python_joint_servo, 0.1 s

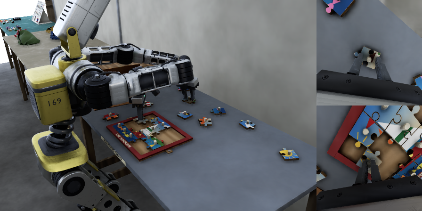R joints 92 8 -107 109 -93 74 -41, 315 30 830, 0 0 -100, -61 -79 0, 10. L joints 85 1 -102 38 83 -72 -116, 632 75 825, 23 10 -97, 40 -92 0, 34. Torso joints 360. Base. Camera -244 -1065 1486, 46 77 -44, 85 -53 -4
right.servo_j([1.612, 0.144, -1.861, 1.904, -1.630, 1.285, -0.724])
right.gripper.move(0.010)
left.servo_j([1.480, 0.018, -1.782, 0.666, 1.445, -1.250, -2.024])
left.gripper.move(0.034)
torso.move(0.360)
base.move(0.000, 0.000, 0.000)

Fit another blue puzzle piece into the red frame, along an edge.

right.servo_j([1.611, 0.144, -1.863, 1.904, -1.632, 1.284, -0.723])
right.gripper.move(0.034)
left.gripper.move(0.000)
